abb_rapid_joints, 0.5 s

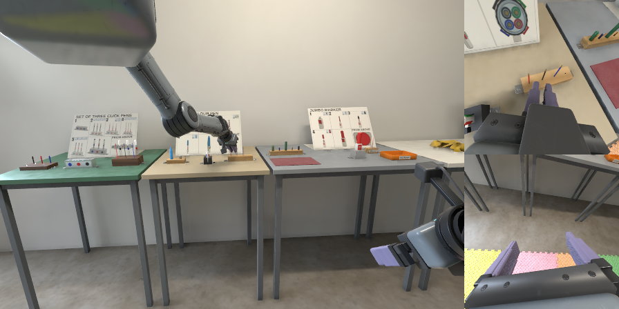R joints 66 70 -120 97 3 16 -147, 445 -307 83, 42 64 -65, 91 -30 30, 94. L joints 28 -2 50 67 12 -36 -29, 592 598 73, 58 45 -68, 62 -79 0, 12. Torso joints 529. Base. Camera 12 -477 340, 46 86 -24, 88 -47 -2
T_ROB_R: MoveAbsJ [65.7,70.2,-119.9,96.6,3.1,15.7,-146.5], vmax, fine, tool0;
T_ROB_R: g_MoveTo 94.0;
T_ROB_L: MoveAbsJ [27.7,-2.3,49.6,67.3,11.9,-36.2,-28.7], vmax, fine, tool0;
T_ROB_L: g_MoveTo 12.3;
Set_torso [529.4];
Set_base [0.0,0.0,0.0];

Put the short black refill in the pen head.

T_ROB_L: MoveAbsJ [31.4,1.9,49.3,58.4,11.6,-33.1,-27.8], vmax, fine, tool0;
Set_base [0.0,0.1,0.0];
